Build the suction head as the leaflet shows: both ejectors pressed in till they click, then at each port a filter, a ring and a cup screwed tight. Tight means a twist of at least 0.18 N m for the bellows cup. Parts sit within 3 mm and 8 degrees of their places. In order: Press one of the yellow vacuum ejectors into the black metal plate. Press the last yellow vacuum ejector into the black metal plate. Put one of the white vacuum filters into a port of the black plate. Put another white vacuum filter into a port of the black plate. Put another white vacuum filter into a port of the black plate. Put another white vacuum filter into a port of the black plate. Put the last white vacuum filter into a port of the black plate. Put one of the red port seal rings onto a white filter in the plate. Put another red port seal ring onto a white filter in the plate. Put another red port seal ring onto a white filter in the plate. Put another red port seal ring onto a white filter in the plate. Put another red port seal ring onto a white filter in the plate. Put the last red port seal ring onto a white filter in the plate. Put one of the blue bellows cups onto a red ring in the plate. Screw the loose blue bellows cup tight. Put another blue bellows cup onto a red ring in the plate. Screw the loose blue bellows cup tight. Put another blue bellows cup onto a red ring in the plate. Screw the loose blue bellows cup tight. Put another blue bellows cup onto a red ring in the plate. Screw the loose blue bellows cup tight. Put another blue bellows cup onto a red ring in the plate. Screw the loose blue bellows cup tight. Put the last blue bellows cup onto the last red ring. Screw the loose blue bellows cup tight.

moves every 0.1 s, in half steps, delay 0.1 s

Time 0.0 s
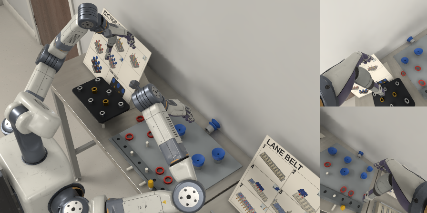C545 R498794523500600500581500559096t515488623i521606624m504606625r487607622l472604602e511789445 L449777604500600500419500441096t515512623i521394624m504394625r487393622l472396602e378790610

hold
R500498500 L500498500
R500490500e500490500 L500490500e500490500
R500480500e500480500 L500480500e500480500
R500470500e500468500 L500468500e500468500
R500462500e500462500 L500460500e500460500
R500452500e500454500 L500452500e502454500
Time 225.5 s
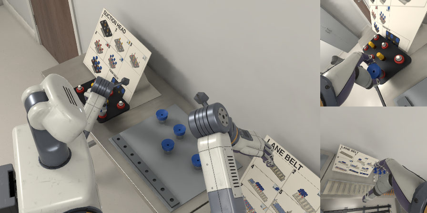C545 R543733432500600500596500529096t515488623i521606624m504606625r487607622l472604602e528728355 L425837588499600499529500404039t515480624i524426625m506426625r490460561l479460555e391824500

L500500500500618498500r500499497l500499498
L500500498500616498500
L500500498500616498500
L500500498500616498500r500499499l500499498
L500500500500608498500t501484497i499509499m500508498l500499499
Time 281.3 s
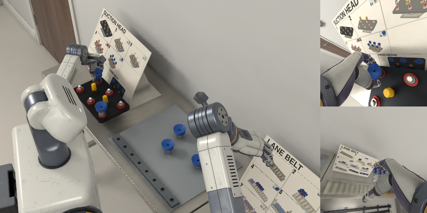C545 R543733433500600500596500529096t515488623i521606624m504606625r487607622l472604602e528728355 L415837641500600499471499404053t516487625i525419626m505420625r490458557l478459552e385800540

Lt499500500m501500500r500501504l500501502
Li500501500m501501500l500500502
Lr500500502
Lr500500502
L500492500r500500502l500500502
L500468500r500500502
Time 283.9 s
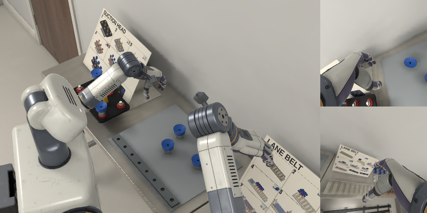C545 R543733433500600500596500529096t515488623i521606624m504606625r487607622l472604602e528728355 L485817585500600500430500429060t515491625i524416626m506416625r490460566l479460559e401806540

L583530434500516500500
L575550440500516498500
L562568451498514498500
L540586468498512498500
L519594485500508500500
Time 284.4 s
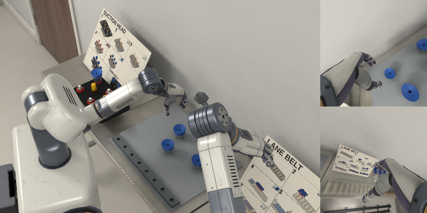C545 R543733433500600500596500529096t515488623i521606624m504606625r487607622l472604602e528728355 L504829570500600500421500439060t515491625i524416626m506416625r490460566l479460559e410811536

L504582496
L500560498500502498500
L498530500
hold
hold
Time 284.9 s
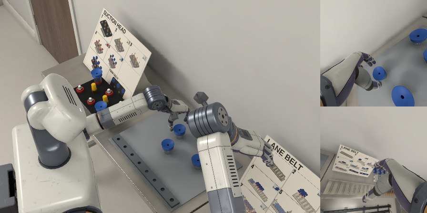C545 R543733433500600500596500529096t515488623i521606624m504606625r487607622l472604602e528728355 L506844569500600500419500441060t515491625i524416626m506416625r490460566l479460559e408814532

L500500500
hold
hold
hold
L502502502
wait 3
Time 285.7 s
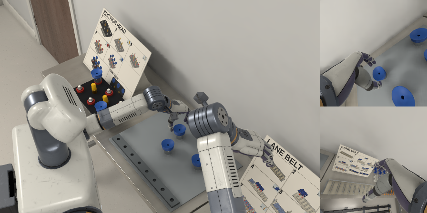C545 R543733433500600500596500529096t515488623i521606624m504606625r487607622l472604602e528728355 L506844569500600500419500441060t515491625i524416626m506416625r490460566l479460559e408814532

L500512500
L500526498500500502500
L500534498
L500534500t500494500i500505500m500506500
L500532500502498500500t500488500i500511500m500512500
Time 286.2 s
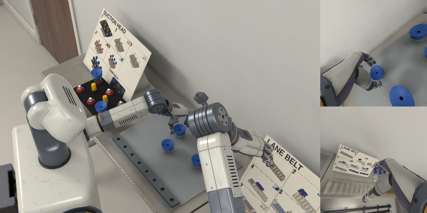C545 R543733433500600500596500529096t515488623i521606624m504606625r487607622l472604602e528728355 L506850569499600500419499441059t515490625i524417626m506417625r490460566l479460559e408815530

L500526498i500512500m500512500
L500516498500500500500t500498500i500501500m500501500
L500506500t501493499i499502499m500502499r500500499l500500499
Lt501486497i499505499m500506498r500500497l500500497
Lt501483497i499508499m500508498
